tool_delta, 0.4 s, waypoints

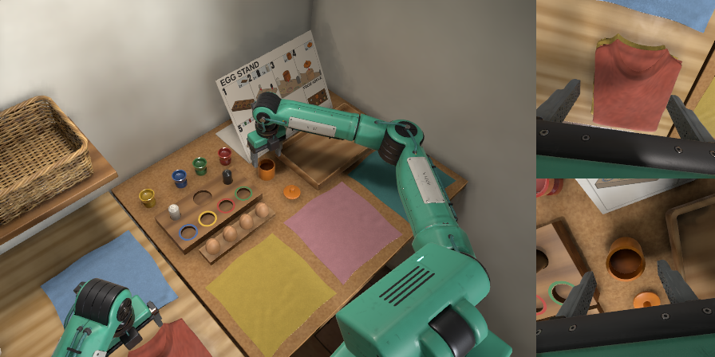R 2 984 861, 0 100 0, 83 0 56, 78. L -279 901 268, 0 100 -1, 72 0 69, 110. Base. Camera 1070, 1 79 62, 100 -1 0

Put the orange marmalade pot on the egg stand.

R500500549500500500494 L500500500
